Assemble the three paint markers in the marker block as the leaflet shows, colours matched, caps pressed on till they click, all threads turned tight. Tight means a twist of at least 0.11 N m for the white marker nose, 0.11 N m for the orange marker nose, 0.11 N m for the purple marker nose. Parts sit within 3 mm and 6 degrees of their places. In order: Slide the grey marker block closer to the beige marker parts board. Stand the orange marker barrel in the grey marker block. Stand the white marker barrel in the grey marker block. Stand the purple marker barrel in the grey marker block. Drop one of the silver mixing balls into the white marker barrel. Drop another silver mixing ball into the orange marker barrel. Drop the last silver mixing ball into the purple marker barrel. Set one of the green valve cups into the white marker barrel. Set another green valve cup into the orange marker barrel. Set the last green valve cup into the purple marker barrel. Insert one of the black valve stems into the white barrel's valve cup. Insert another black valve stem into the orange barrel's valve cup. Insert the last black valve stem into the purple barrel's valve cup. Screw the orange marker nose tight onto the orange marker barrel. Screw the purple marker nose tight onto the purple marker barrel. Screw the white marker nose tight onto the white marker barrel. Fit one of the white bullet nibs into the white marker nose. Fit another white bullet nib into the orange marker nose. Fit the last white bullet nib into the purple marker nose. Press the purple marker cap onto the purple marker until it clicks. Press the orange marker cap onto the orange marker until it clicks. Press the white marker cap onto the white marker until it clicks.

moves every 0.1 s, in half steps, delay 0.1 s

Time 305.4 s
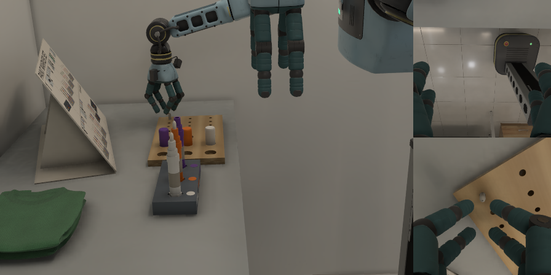C522 R462626629500600500587499450017t519484631i519516631m481516631r481484631e535550619 L519547420500600500501500600111t519566631i519434631m481434631r481566631e576526382

R504532498500502502500
R504538498
R504534500
hold
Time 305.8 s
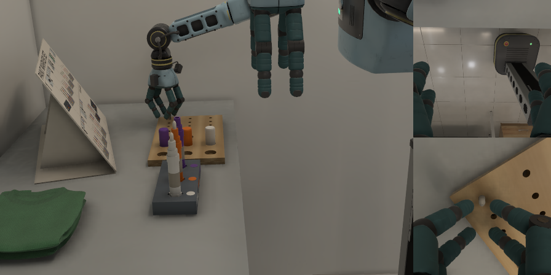C522 R462631629500600500586500450017t519484631i519516631m481516631r481484631e535551618 L519547420500600500501500600111t519566631i519434631m481434631r481566631e576526382

hold
R502502500
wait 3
Rt500504500i500495500m500496500r500504500
hold
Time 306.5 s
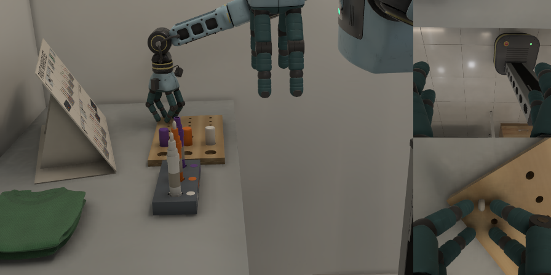C522 R463633629500600500586500449017t519484631i519516631m481516631r481484631e534552617 L519547420500600500501500600111t519566631i519434631m481434631r481566631e576526382

Rt500505500r500504500
Rt500501500m500499500r500501500
Rt500504499i500494498m500494498r500506498
Rt500501500i500498500m500499500r500502500
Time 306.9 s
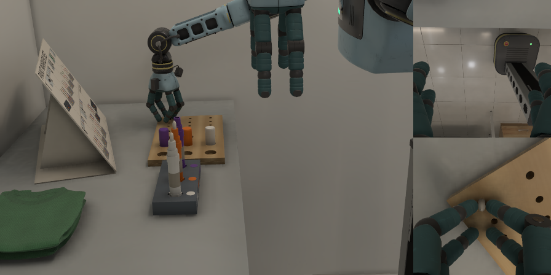C522 R463633629500600500586500449008t519488631i519512631m481512631r481488631e534552617 L519547420500600500501500600111t519566631i519434631m481434631r481566631e576526382

Rt500504499i500494498m500494498r500506498
Rt500507497i500490495m500492496r500509496
R502490500t500508497i500489495m500490496r500509496
R502474500t500508497i500488495r500508497
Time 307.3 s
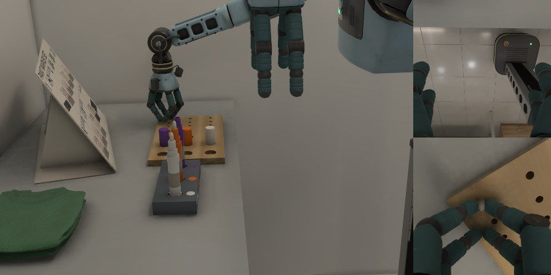C522 R463633629500600500586500449004t519490631i519509630m481507629r481493629e534552617 L519547420500600500501500600111t519566631i519434631m481434631r481566631e576526382

R502458496
R503446490
R507440471
R511438445
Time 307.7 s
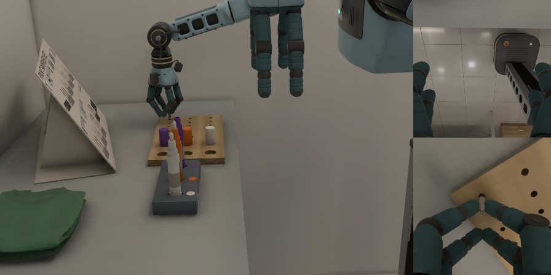C522 R462628629499600500586500449003t519490630i519509630m481506629r481494629e536550620 L519547420500600500501500600111t519566631i519434631m481434631r481566631e576526382

R514436418
R516436396
R516436382
R517440372t500506497i500490495r500506497e496484502
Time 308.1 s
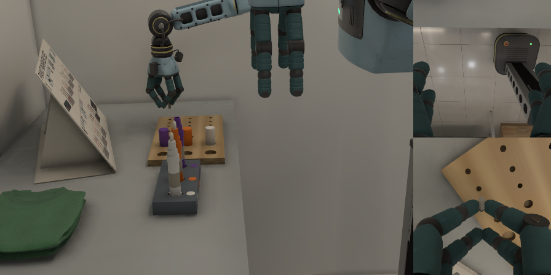C522 R464618618499600500586501449003t519490630i519509630m481506629r481494629e539547624 L519547420500600500501500600111t519566631i519434631m481434631r481566631e576526382

R519442369
R519444367
R521446367
R519448365
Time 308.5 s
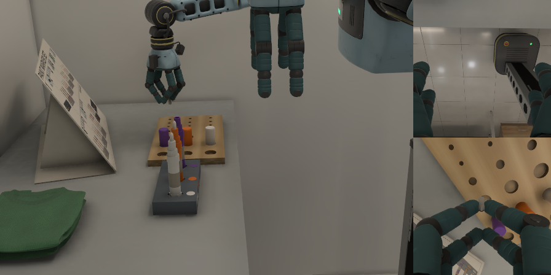C522 R466609598499600501586501449003t519490630i519509630m481506629r481494629e539545624 L519547420500600500501500600111t519566631i519434631m481434631r481566631e576526382

R521452363
R519454363
R519456363
R519458363
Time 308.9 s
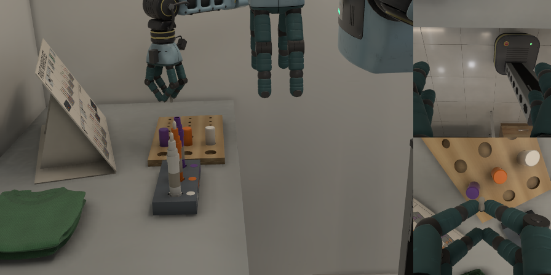C522 R469601577499600500586501449003t519490630i519509630m481506629r481494629e533545619 L519547420500600500501500600111t519566631i519434631m481434631r481566631e576526382

R519460363
R521464363500498498500
R519470371
R518480382
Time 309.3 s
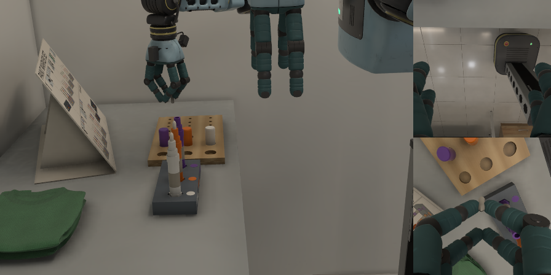C522 R472595555500600500586500449003t519490630i519509630m481506629r481494629e525546610 L519547420500600500501500600111t519566631i519434631m481434631r481566631e576526382

R515492404
R511504433498500500500
R508510459
hold
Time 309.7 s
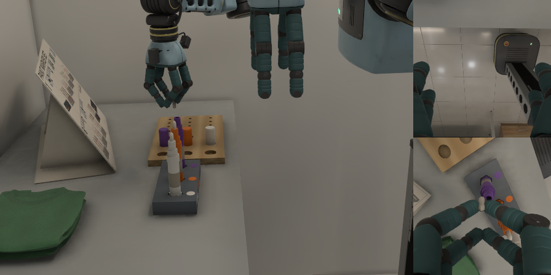C522 R474593538500600501586500450003t519490630i519509630m481506629r481494629e518547600 L519547420500600500501500600111t519566631i519434631m481434631r481566631e576526382

hold
hold
hold
hold
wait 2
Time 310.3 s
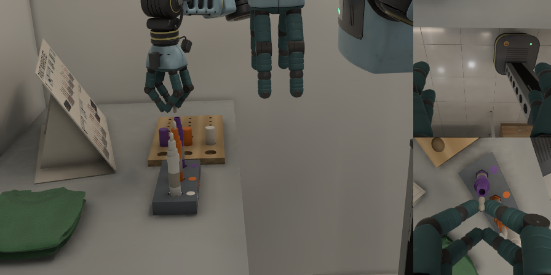C522 R474594536500600500586500450003t519490630i519509630m481506629r481494629e517548598 L519547420500600500501500600111t519566631i519434631m481434631r481566631e576526382

R502500504
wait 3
R507506505
R509512509
R509514509
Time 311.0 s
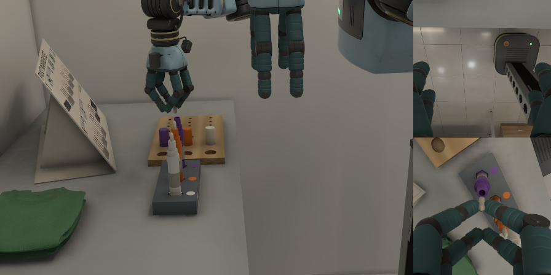C522 R474594536500600500586500450003t519490630i519509630m481506629r481494629e518548598 L519547420500600500501500600111t519566631i519434631m481434631r481566631e576526382

R507514507498500500500
R505518506
R502524504
R502522502
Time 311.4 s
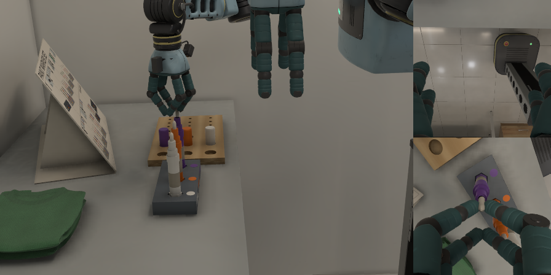C522 R475597537500600499586499450003t519490630i519509630m481506629r481494629e519549600 L519547420500600500501500600111t519566631i519434631m481434631r481566631e576526382

R502516502
R502508502
R502504502
hold
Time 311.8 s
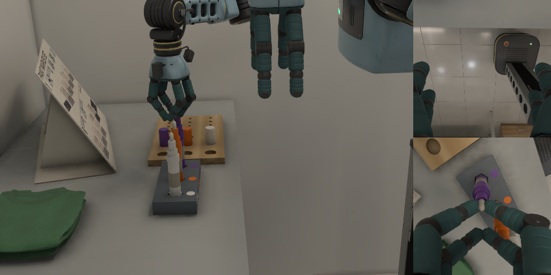C522 R475600537500600499586499450003t519490630i519509630m481506629r481494629e519550600 L519547420500600500501500600111t519566631i519434631m481434631r481566631e576526382

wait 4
Rt500504499i500494498m500496498r500504498
Rt500501500i500501500m500499500r500499500
Rt500498500i500502500m500502500r500498500
Rt500496500i500504500m500504500r500496500
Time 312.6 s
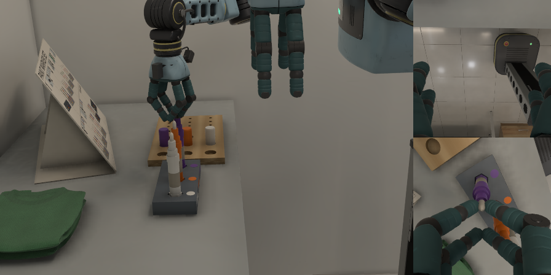C522 R475600537500600499587499450005t519490631i519510630m481507629r481493629e519550600 L519547420500600500501500600111t519566631i519434631m481434631r481566631e576526382

Rt500489500i500510500m500512501r500488501
Rt500486500i500514500m500516501r500484501
Rm500514501r500486501
Rm500509501
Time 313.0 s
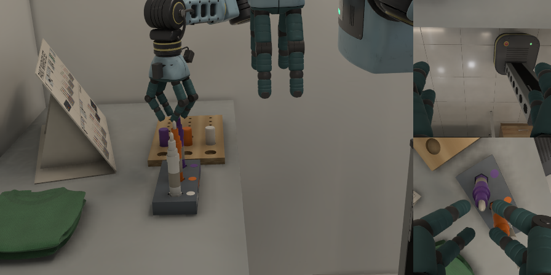C522 R475600537500600499587499450027t519478631i519521631m481519630r481481630e519550600 L519547420500600500501500600111t519566631i519434631m481434631r481566631e576526382

Rt500498501i500503501
hold
R502492502r500499500
R502476502
R501458506
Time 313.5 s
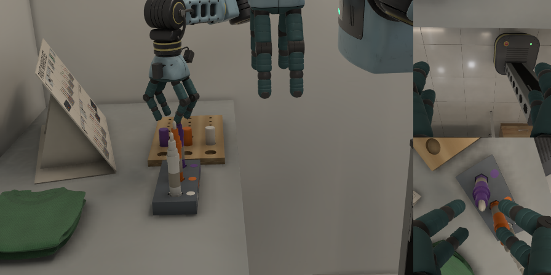C522 R475600537500600499587499450036t519474631i519526631m481525631r481475631e519550600 L519547420500600500501500600111t519566631i519434631m481434631r481566631e576526382

R499444510m500501500
R494444525
R490456541
R484474564
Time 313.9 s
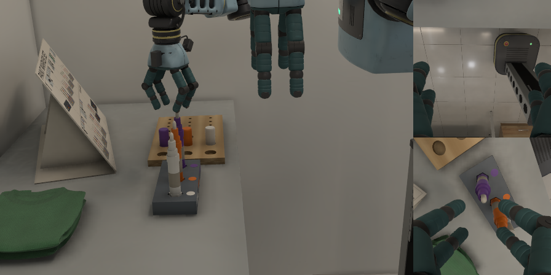C522 R475593538500600499587499450036t519474631i519526631m481525631r481475631e519548601 L519547420500600500501500600111t519566631i519434631m481434631r481566631e576526382

R476496585
R472520601
R469540612
R469556612
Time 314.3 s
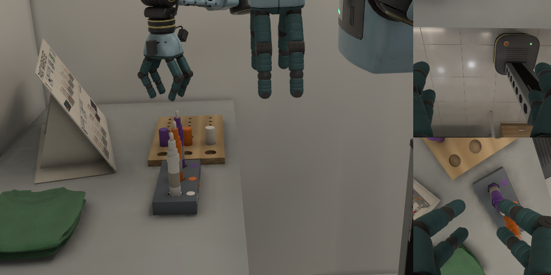C522 R471590549500600499587499450036t519474631i519526631m481526631r481475631e522546607 L519547420500600500501500600111t519566631i519434631m481434631r481566631e576526382

R471568609502500502500
R472580601
R475588593
R480592580
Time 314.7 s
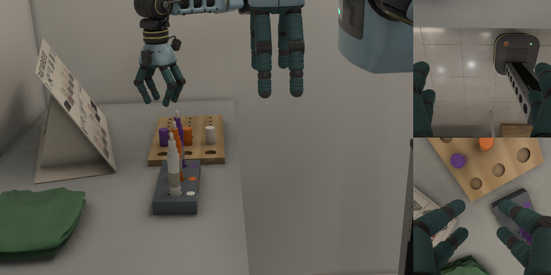C522 R466600566500600499587499450036t519474631i519526631m481526631r481475631e527547613 L519547420500600500501500600111t519566631i519434631m481434631r481566631e576526382

R484590564
R490578543
R496562524
R499540512
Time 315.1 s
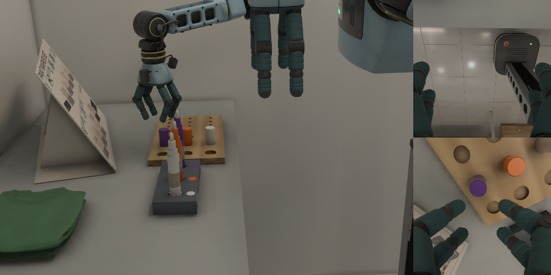C522 R463615577501600499587499450036t519474631i519526631m481526631r481475631e530550614 L519547420500600500501500600111t519566631i519434631m481434631r481566631e576526382

R502522504
hold
hold
R502500500500500500500
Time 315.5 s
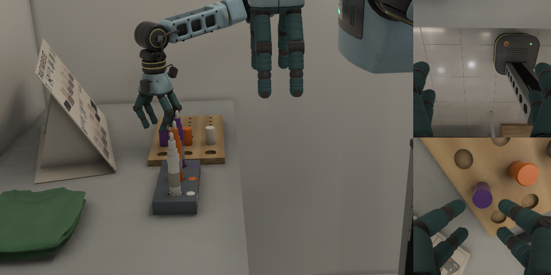C522 R462620579500600500587500450036t519474631i519526631m481526631r481475631e530552613 L519547420500600500501500600111t519566631i519434631m481434631r481566631e576526382

hold
hold
R502518502
R502536502
R504544502
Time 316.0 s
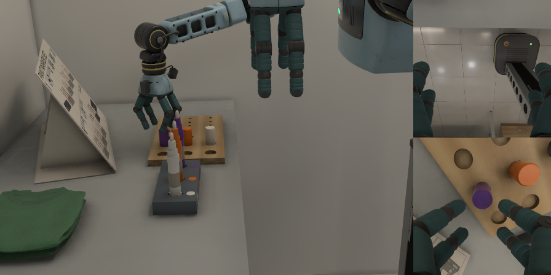C522 R462621579500600500587500450036t519474631i519526631m481526631r481475631e530552613 L519547420500600500501500600111t519566631i519434631m481434631r481566631e576526382

R504538500
hold
R502510500
hold
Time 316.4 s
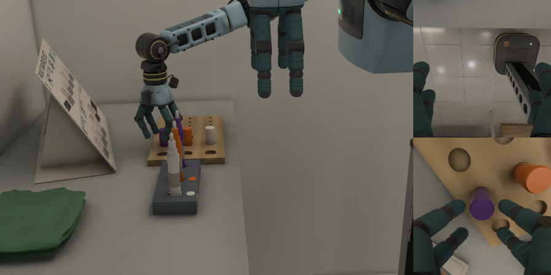C522 R463627579500600500587500450036t519474631i519526631m481526631r481475631e530555612 L519547420500600500501500600111t519566631i519434631m481434631r481566631e576526382

hold
hold
Rt500513499i500487499m500488500r500511500
hold
R502500500t500513500i500487500m500488500r500511500
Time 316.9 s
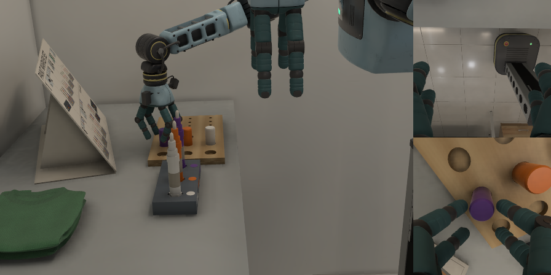C522 R463627579500600500587500450024t519480631i519520631m481521631r481479631e530555612 L519547420500600500501500600111t519566631i519434631m481434631r481566631e576526382

Rt500501499i500496498m500499499r500501499
Rt500505497i500489495m500496497r500504497
Rt500509495i500483492m500491495r500509495
R502492502t500511495i500483493m500489495r500510495
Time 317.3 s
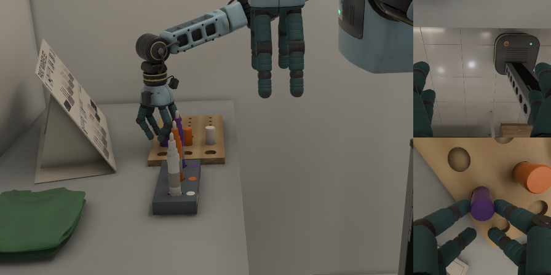C522 R463627579500600500587500450021t519482631i519519631m481513629r481486629e530555611 L519547420500600500501500600111t519566631i519434631m481434631r481566631e576526382

R502476502t500512496i500483494m500491497r500509497
R502454500r500505499
R504430498
R505408489
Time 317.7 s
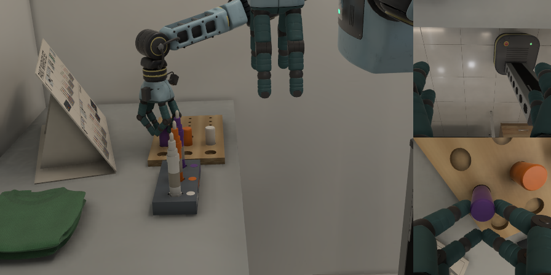C522 R463623579500600500587500450020t519482631i519519631m481506627r481493627e530554612 L519547420500600500501500600111t519566631i519434631m481434631r481566631e576526382

R508392477
R512386463
R517386444
R521394430
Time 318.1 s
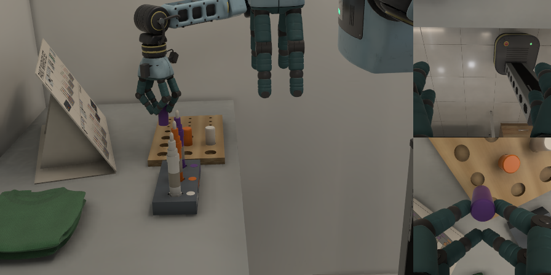C522 R464607575500600500587500450020t519483631i519519631m481506627r481493627e530549615 L519547420500600500501500600111t519566631i519434631m481434631r481566631e576526382

R526402417e468468479
R529412407e463474470
R530420399
R534432392
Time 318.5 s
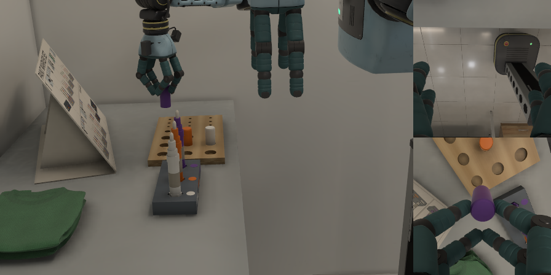C522 R467592562500600500587500450020t519483631i519519631m481506627r481493627e526544613 L519547420500600500501500600111t519566631i519434631m481434631r481566631e576526382

R533444388
R532462394
R529478407
R525496427
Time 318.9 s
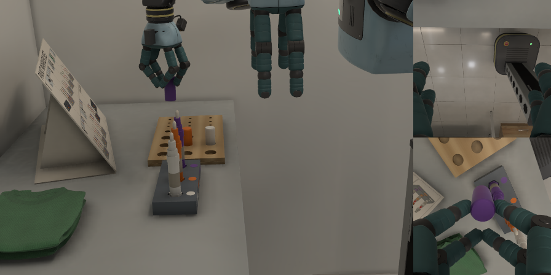C522 R472583545500600500586500450020t519483631i519519631m481506627r481493627e519543605 L519547420500600500501500600111t519566631i519434631m481434631r481566631e576527382

R517510452
R511516473
hold
hold
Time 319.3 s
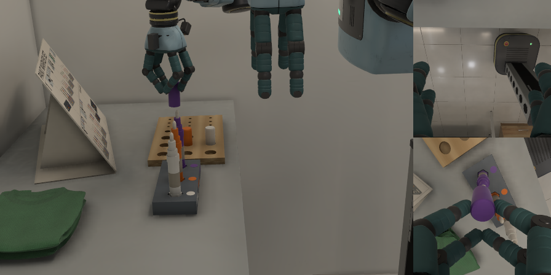C522 R474585536500600500587500450020t519483631i519519631m481506627r481493627e516543599 L519547420500600500501500600111t519566631i519434631m481434631r481566631e576527382

hold
hold
R503510506498500498500
R503522508497500494500
R503532510
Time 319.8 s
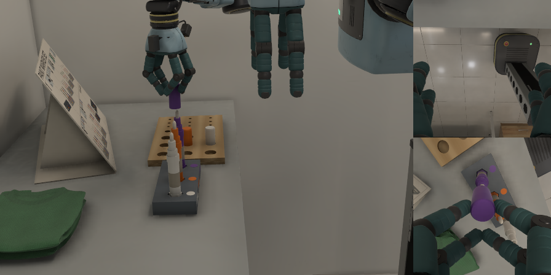C522 R474585536500600500587500450020t519483631i519519631m481506627r481493627e516544599 L519547420500600500501500600111t519566631i519434631m481434631r481566631e576527382

R503534508498500496500t500510497i500482493
R503538506
R504540504
R504532502
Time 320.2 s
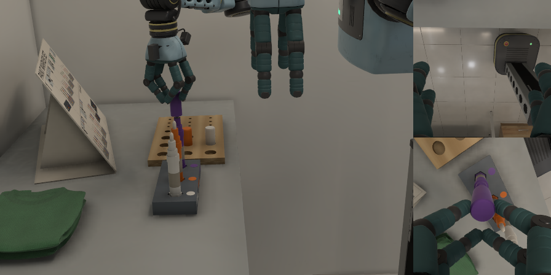C522 R475591537503600499587497450020t519482631i519519631m481506627r481493627e517546600 L519547420500600500501500600111t519566631i519434631m481434631r481566631e576527382

R502522502
hold
hold
hold
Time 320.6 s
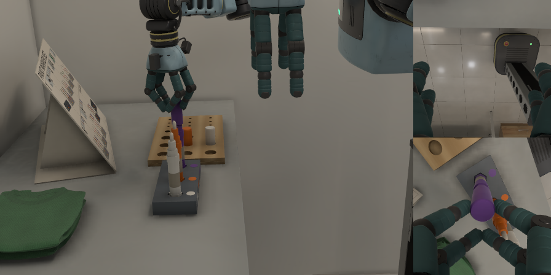C522 R475595537503600498587497450020t519482631i519519631m481506627r481493627e518548600 L519547420500600500501500600111t519566631i519434631m481434631r481566631e576527382

hold
R504500502
R504502502500500502500
R504506502
R502510502
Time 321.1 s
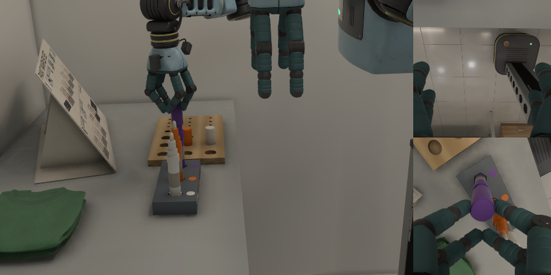C522 R475596537503600498587497450020t519482631i519519631m481506627r481493627e518548600 L519547420500600500501500600111t519566631i519434631m481434631r481566631e576527382

hold
hold
hold
hold
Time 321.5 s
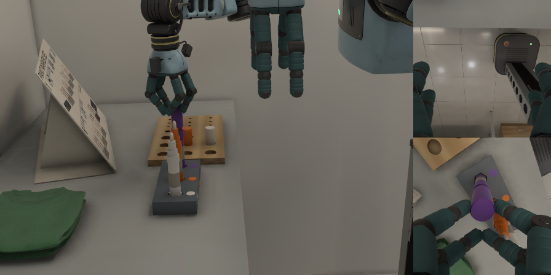C522 R475597537502600499587497450020t519482631i519519631m481506627r481493627e518549600 L519547420500600500501500600111t519566631i519434631m481434631r481566631e576527382

R502506502t500514495i500477490m500492496r500508496
R502514502t500524488i500463478m500479486r500521486
R502516502t500532482i500454466m500469475r500531476
R502514502t500532482r500530476
R502510502i500453464m500469475r500530476
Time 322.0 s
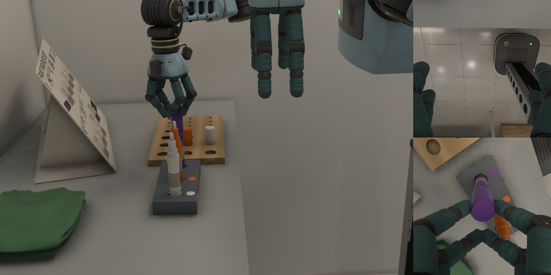C522 R475599537502600499587497450018t519484630i519518631m481505626r481495626e519549600 L519547420500600500501500600111t519566631i519434631m481434631r481566631e576527382

R502510502
R502512502
R502512502
R502512502
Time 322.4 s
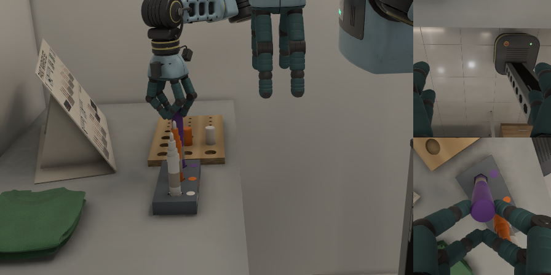C522 R475599537502600499587498450018t519484630i519518631m481505626r481495626e519549600 L519547420500600500501500600111t519566631i519434631m481434631r481566631e576527382

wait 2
R502502504
R502496504
R500492504
R500490502
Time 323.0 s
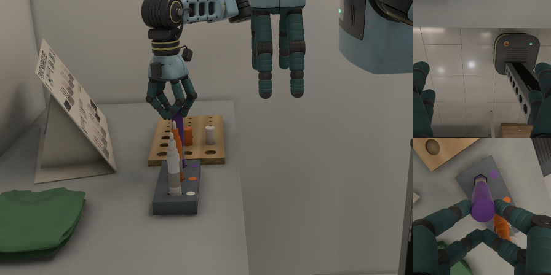C522 R475599537502600499587498450018t519484630i519518631m481505626r481495626e519549599 L519547420500600500501500600111t519566631i519434631m481434631r481566631e575527382

hold
hold
R504496502
hold
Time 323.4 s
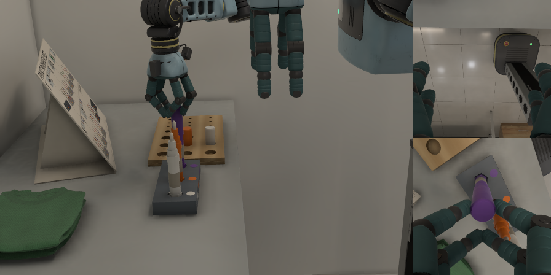C522 R475598537502600499587497450018t519484630i519518631m481505626r481495626e519549600 L519547420500600500501500600111t519566631i519434631m481434631r481566631e576527382

hold
R502498502
R502496502
R502494502
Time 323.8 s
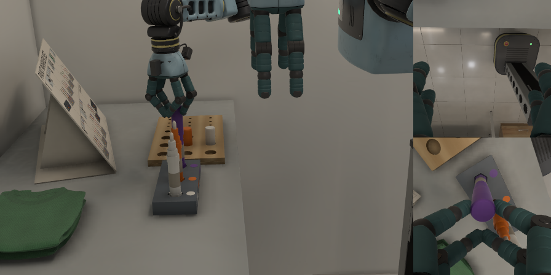C522 R475598537502600499587497450018t519484630i519518631m481505626r481495626e519549600 L519547420500600500501500600111t519566631i519434631m481434631r481566631e576527382

R502494502
hold
hold
hold
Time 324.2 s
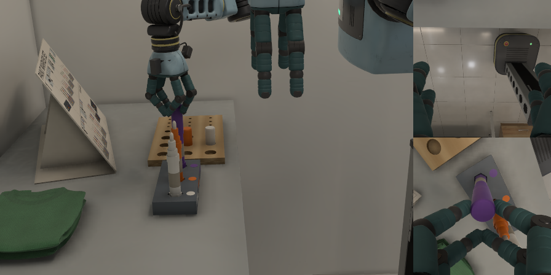C522 R475597537502600499587497450018t519484630i519518631m481505626r481495626e518549600 L519547420500600500501500600111t519566631i519434631m481434631r481566631e576527382

R502506502
R502512502
hold
hold
R502502502
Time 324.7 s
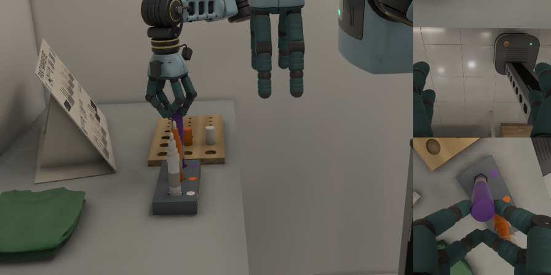C522 R475599537502600499587497450018t519484630i519518631m481505626r481495626e519549600 L519547420500600500501500600111t519566631i519434631m481434631r481566631e576527382

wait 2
Rt500517493i500472486m500483489r500517489
Rt500500501i500501500m500501500r500501500
Rt500498500i500502500m500502500r500498500
Rt500496500i500504500m500503500r500496500
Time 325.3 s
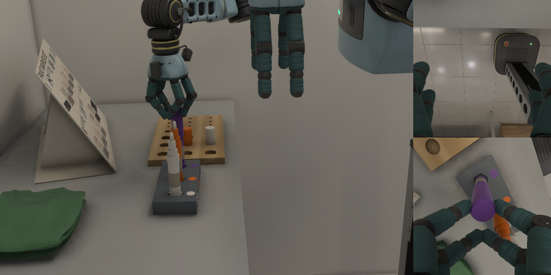C522 R475599537502600499587497450020t519483630i519519631m481506627r481495626e519549600 L519547420500600500501500600111t519566631i519434631m481434631r481566631e576527382

Rt500492500i500506500m500511502r500488502
Rt500491500i500507500m500514503r500486503
Rt500496500i500503500m500514503r500486503
Rr500490503
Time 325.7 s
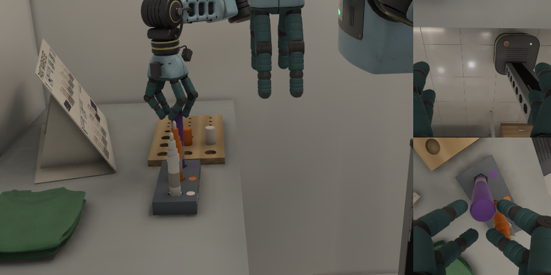C522 R475599537502600499587497450034t519475631i519525631m481515628r481485628e519549600 L519547420500600500501500600111t519566631i519434631m481434631r481566631e576527382

R502490502m500506502
R502476502
R503458506
R503444512r500499500
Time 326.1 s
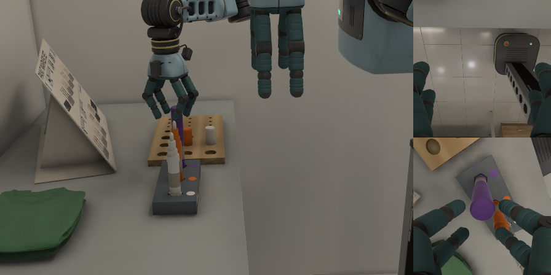C522 R475598537502600499587497450036t519474631i519526631m481524631r481476631e519549600 L519547420500600500501500600111t519566631i519434631m481434631r481566631e576527382

R503440528m500501500r500499500
R505446546
R507466572
R507488596500500500500
